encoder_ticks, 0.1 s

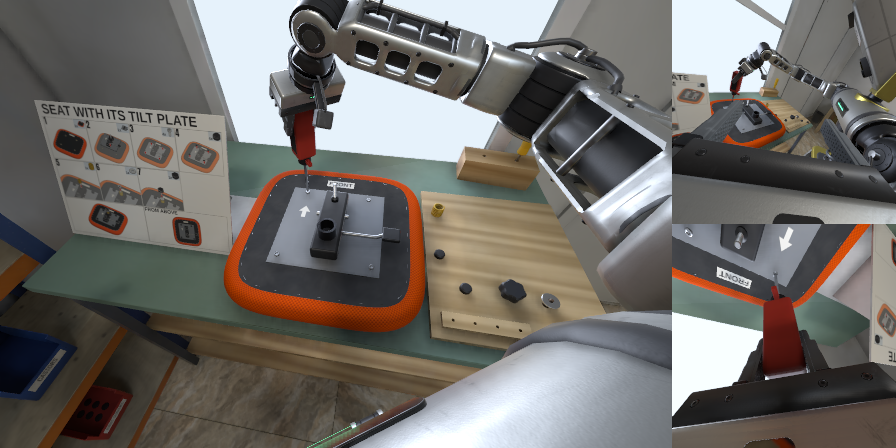R joints 83 34 -74 90 64 -82 45, 582 -136 247, 47 8 -88, -16 99 0, 42. L joints 2 44 48 122 -41 92 -23, 275 280 416, 21 -98 -7, -96 -22 17, 110. Torso joints 465. Base. Head -21 50. Camera 110 -28 513, 60 -23 -77, -36 -93 0
2995,2431,1200,3070,2779,1120,2562,42,2068,2553,2594,3433,1583,3090,1784,110,465,0,0,2048,1806,2617

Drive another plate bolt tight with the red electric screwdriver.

2986,2430,1195,3065,2774,1129,2562,1,2071,2556,2590,3432,1582,3087,1784,110,464,0,0,2048,1807,2617
